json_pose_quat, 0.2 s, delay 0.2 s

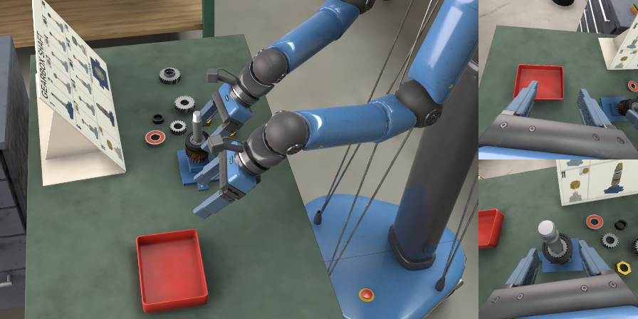R 569 58 105, 67 6 -74, 9 -100 0, 73. L 614 309 188, 66 -11 -74, -17 -99 0, 74. Base. Camera 740 1128 1155, -16 -67 -72, -98 21 3
{"right": {"position": [0.569, 0.058, 0.105], "rotation": [0.016, -0.932, -0.041, -0.359], "gripper": 0.073}, "left": {"position": [0.614, 0.309, 0.188], "rotation": [0.029, 0.930, -0.082, 0.358], "gripper": 0.074}, "base": [0.000, 0.000, 0.000]}

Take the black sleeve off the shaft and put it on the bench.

{"right": {"position": [0.587, 0.059, 0.096], "rotation": [0.017, -0.932, -0.042, -0.358]}}
